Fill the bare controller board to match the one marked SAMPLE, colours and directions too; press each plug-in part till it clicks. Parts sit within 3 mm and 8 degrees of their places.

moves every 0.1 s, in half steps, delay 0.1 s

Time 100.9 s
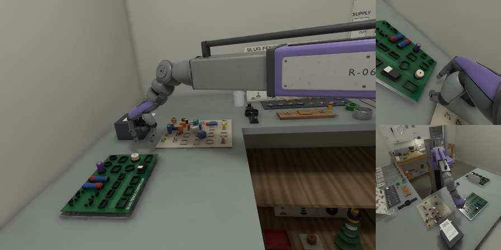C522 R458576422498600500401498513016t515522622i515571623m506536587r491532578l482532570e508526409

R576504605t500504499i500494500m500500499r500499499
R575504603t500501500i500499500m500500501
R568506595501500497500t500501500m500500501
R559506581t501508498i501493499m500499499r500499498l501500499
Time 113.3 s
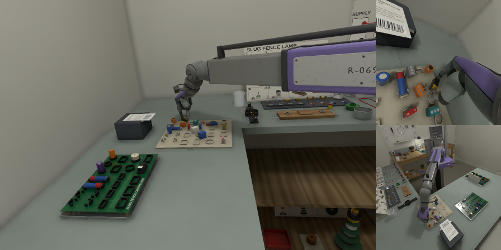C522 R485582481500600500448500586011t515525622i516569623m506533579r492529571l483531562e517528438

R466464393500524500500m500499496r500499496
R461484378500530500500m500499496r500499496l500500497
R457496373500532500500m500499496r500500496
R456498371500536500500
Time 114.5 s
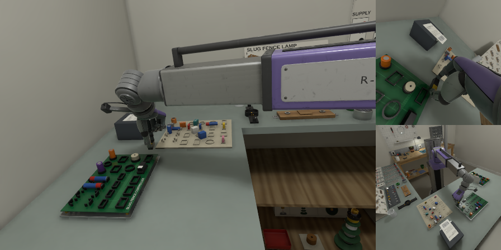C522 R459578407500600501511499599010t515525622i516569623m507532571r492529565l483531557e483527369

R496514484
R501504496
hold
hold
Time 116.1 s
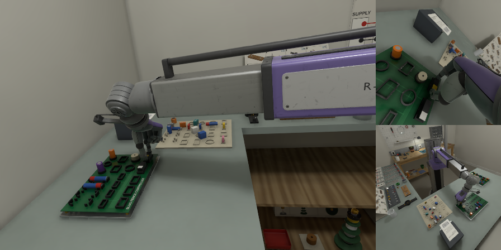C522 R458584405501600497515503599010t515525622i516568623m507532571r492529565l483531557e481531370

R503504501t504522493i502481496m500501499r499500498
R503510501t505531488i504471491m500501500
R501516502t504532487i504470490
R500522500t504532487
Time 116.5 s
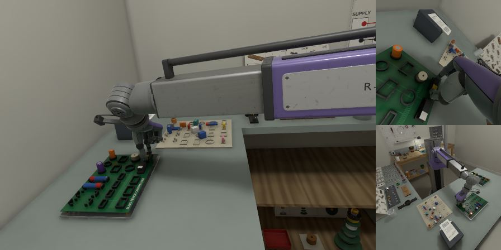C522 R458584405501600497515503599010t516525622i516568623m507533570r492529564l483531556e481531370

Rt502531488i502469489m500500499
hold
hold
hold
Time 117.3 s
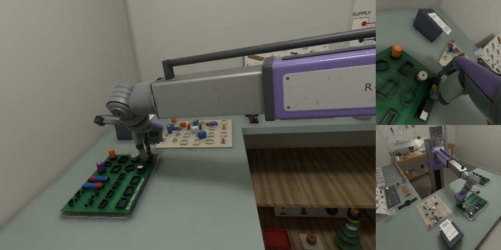C522 R458584404501600497516503599011t516525622i518569623m507533570r492529564l483531556e481531369

Ri501500500r500500499
R503494501t501500500i501500500r500500499
R506482504500502500500t500498499i501502500
R517470511500506500500t501498499i501502500
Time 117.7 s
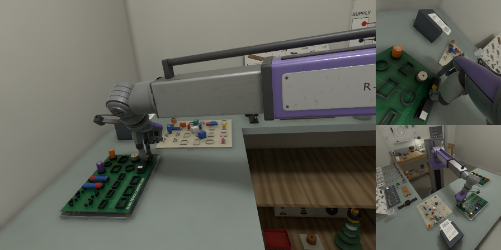C522 R459583405501600497516503599014t516522622i520570623m507533570r492528565l483531556e481530370

R545472537500520500500t500498499i500502500m500500501r500500501l500500501
R575480560503536501500t499501501i495502500m500504517r499503513l499502514
R593490575503550501500t499503501i495500500
R601496581502560499500t500513498i498489498m500502510r500502506l500501508
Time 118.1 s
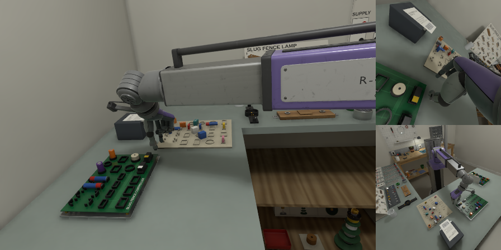C522 R472578416499600498539502592017t516522622i516573623m507535583r491530575l482532567e488526379

R602498584502566499500t500501500i499499500m499501504r500501503l500501504
R602500584503564497500t499498501i499502500r500500501
R594502579503556497500
R581502567501544497500
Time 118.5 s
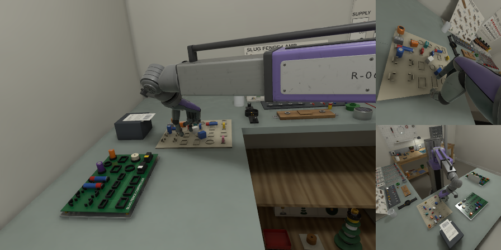C522 R494579434499600499576501565014t515524622i515571623m506536587r491531578l482532570e496527399

R559504547501530497500t500499500
R539504531501518497500
R518502515
hold
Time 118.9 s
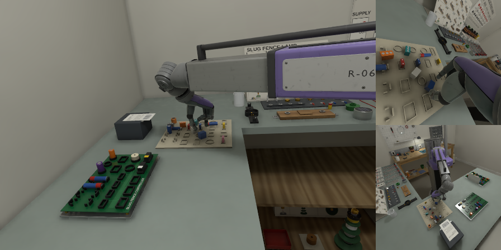C522 R503580441500600500585500553016t515523622i515572623m506536587r491531578l482532570e501528408

hold
hold
R502500499
hold
R501500497
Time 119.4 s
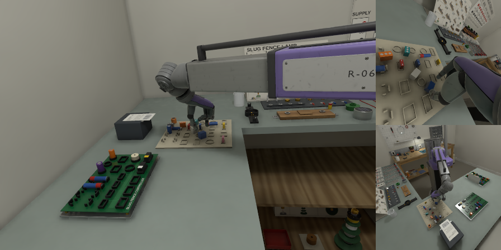C522 R503580441501600500585500553016t515523622i515572623m506536587r491531578l482532570e501528408

hold
hold
hold
R501510502501504502500
R501522502501506502500
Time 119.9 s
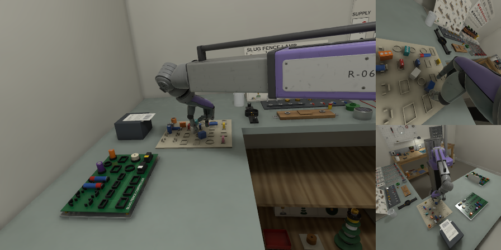C522 R503580441500600500585500553016t515523622i515572623m506536587r491531578l482532570e501529408

R500526500
R500522500t500503500i500498500
R500516500t500506500i500494500
R502508499
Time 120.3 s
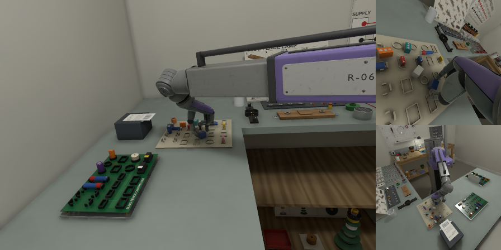C522 R502586441500600500586500551014t515524622i515571623m506536587r491531578l482532570e500533408

R502504499t500505500i500494500
R502502499t500502500i500499500
Rt501506498i501494499m500500499r500500498l501500500
Rt501512496i502488498m501498496r500499496l501499497
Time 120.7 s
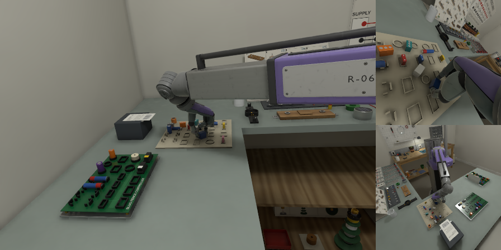C522 R502587441500600500586500551006t515529622i515566623m506536586r491531577l482532569e500534408

Rt502517494i503482496l502499496
Rm501498496r500499496l502499496
Rt501517494i502482496m500498496r500499496l502499496
R499496498m500498496r500499496l501499496
R494486496500498500500i502483496m500499496r500499496l501499496
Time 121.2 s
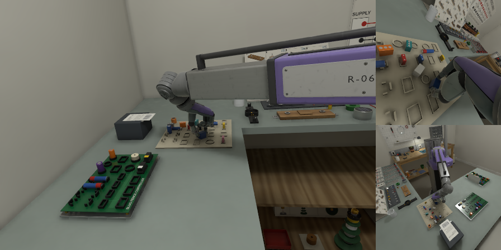C522 R502586441500600500586500551005t515529622i515564622m507533580r491530573l484531563e500534408

R483478489500494500500t502518494m500499496r500499496l501500496
R454478474500486500500m500499496r500499496
R428480460500476500500i502485496m500499496r500499496l500500498
R408480450501466502500m500499496r500499496l500500498
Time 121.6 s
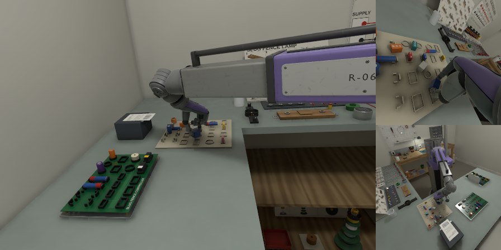C522 R493582436500600500580500560004t515528622i515564622m507532575r492529569l484530559e493530402

R399482445501458502500
R397484443500452500500m500500497r500500496l500501499
R395484444498450501500
R395484444499450503500
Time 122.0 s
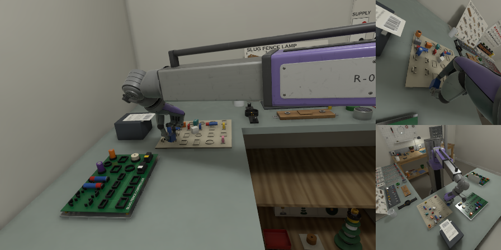C522 R470579424501600500556500583004t515529622i515564622m507531572r492528566l483531557e480527387

R396482442501450502500m500501498r500501497
R396482442501452502500
R398486445501458502500
R414496454499468503500
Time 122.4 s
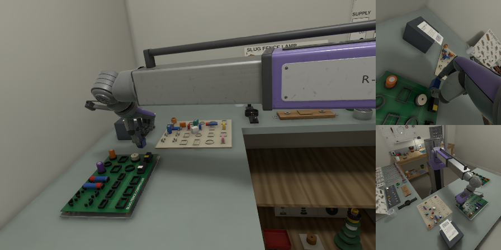C522 R447576411501600500524499597004t515529622i515564622m507532570r492529564l483531556e467525375

R434506464499476503500
R465518479
R492526494
R503518501
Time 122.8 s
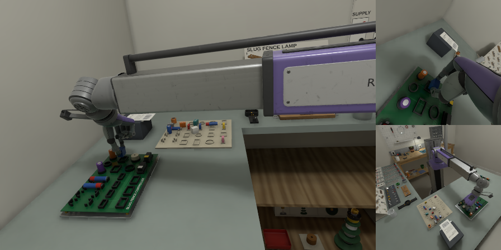C522 R437580406500600500514500599004t515529622i515564622m507532570r492529564l483531556e461528370

hold
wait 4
R503496501
hold
R503496501
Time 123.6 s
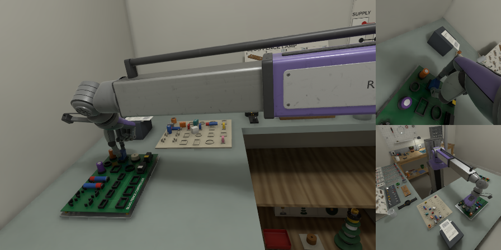C522 R438580406500600500514500599004t515529622i515564622m507532570r492529564l483531556e462529371

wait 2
R503498501499502498500
R501500504499504496500
R501506502
R503512501
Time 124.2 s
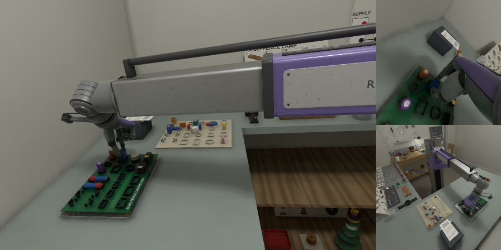C522 R437581407501600499516500599004t515529622i515564622m507532570r492529564l483531556e460529371

R503510501
R503506501
hold
hold
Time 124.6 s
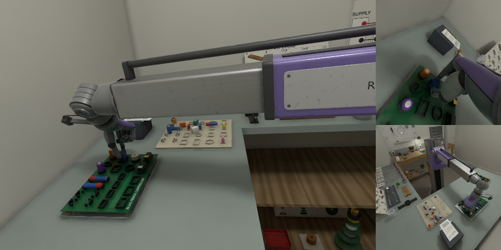C522 R437582407501600499516500599004t515529622i515564622m507532570r492529564l483531556e460530371

R503508501t504526490i504476493
R503514501t505530487i505472490
R502518499i505471490
R500520500t505530487
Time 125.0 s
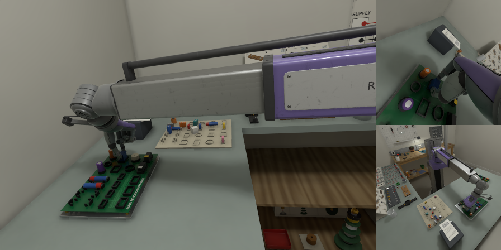C522 R438583407501600500516500599003t515530622i516564623m507532570r492529564l483531556e460531371

R500518500
hold
R501514502
hold
R501512502t503523491i503477493r500500499
R501504502t501508498i501492499l500500501
R503496501t500499500i501500500r499500500l499500500
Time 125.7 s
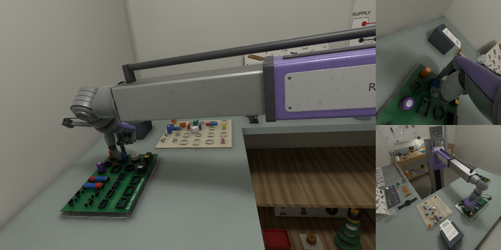C522 R437583407501600500516500599004t516530622i515565623m507532570r492529564l483531556e460531371

R503494501i500501500r499500500l501500500
Ri500501500r500500499l501500500
Rt500500499i500501500r501500500
R502492499t500498499i500503500
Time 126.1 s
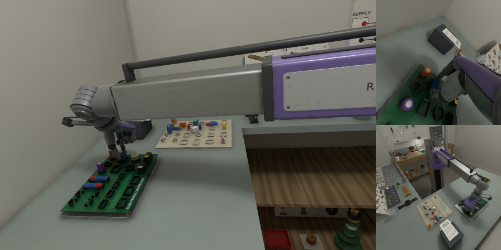C522 R437583407502600499516500599007t515527622i516566623m507532570r492529564l483531556e460531371

R503480501t500497499i500505500m500500504r500500503l500500502
R508468506500498500500t500497500m500500507l500500508
R535472526500492500500t500499501m499502512r499501509l500499508
R562480548500484500500t499501501i499499500m499504513r499503511l499502512
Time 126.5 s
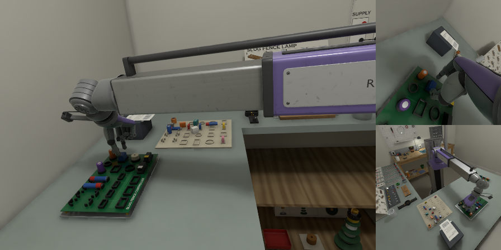C522 R440578409502600499513500599013t515524621i516571623m507533577r492529570l483531562e464526373

R583490566501476502500t500502500i500499500l499502509
R593496575501470502500t501512497i501489498m500501502r500501502l500501504
R595498576500466500500t500502500i500499500m500501502r500500501l500501502
R595498576500464500500t500504499i500497499m500500501
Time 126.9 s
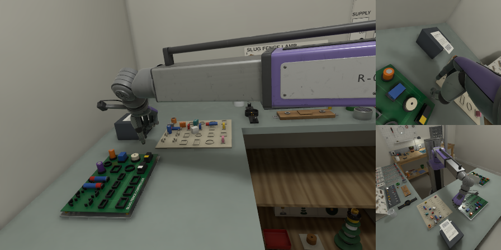C522 R459577424501600499491501600004t516531621i516565622m506536585r492531577l482532569e487525386

R597498576501462502500t501511496i501489497m500499497r500499497l501500498
R598498578501462502500t499497501i499503501m500500501r499500500l500500501
R596500578501464502500t500501500i500503501m500501500r500500499l500500501
R593502577501468502500t501508498i501494499m500499498r500499497l501500498
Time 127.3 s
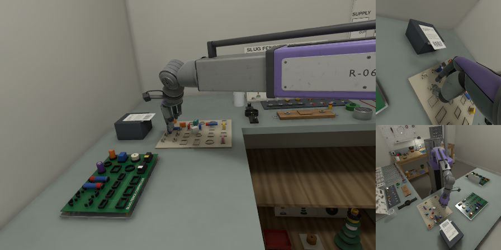C522 R479577441501600500464501593003t515532621i515565623m506536586r491531578l482532570e513526401

R583502566501474502500t500495501i500503500m500500501r500500501l501500501
R570504553500480500500i499505501r500500501
R550508539502486499500m500501502
R530510525
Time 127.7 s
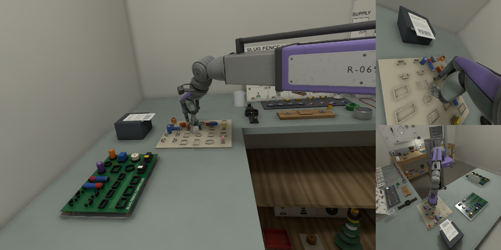C522 R494579453500600500449500586008t515529621i515568623m506536587r491531578l482532570e529527413

R515506512500498500500
hold
hold
hold
hold
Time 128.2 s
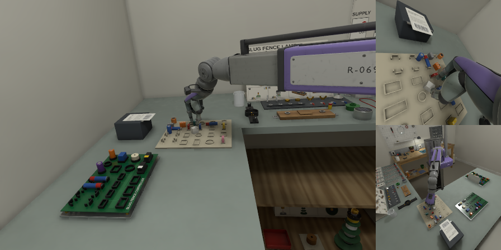C522 R496580454500600500449500586010t515527622i515568623m506536586r491531578l482532570e531528414

hold
R501500497
hold
R499500498
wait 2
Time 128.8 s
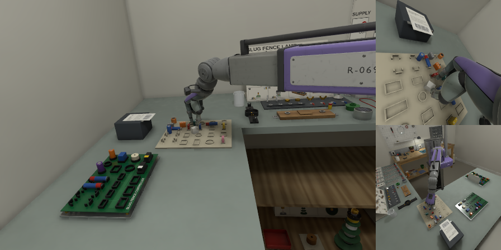C522 R496580454500600500449500586010t515527622i515568623m506536586r491531578l482532570e530528414

R501508497
R501520496
R499524498
R500522500t500501501i500497500
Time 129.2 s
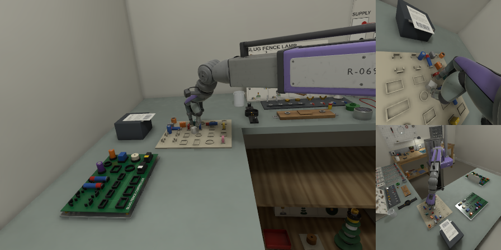C522 R496583454500600500449500586010t515527622i515568623m506536586r491531578l482532570e530531413

R502516499t500504500i501494499
R502510499t500505500i501494499
R500504500t500505500i500497500
R500502500t500504500i500501500
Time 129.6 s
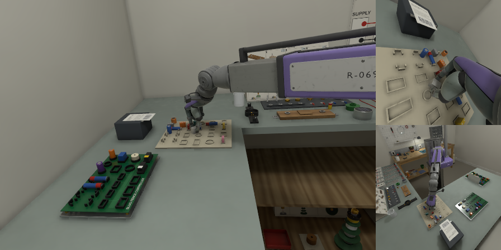C522 R496586454500600500449500586003t515531622i516563622m506536587r491531578l482532570e530533413

Rt500504500i499506501
Rt500505498i500499500r500500499
R502498499t501510496i501491498m500499496r500499496l501500497
Rt502516494i503482496m500498496l501499496
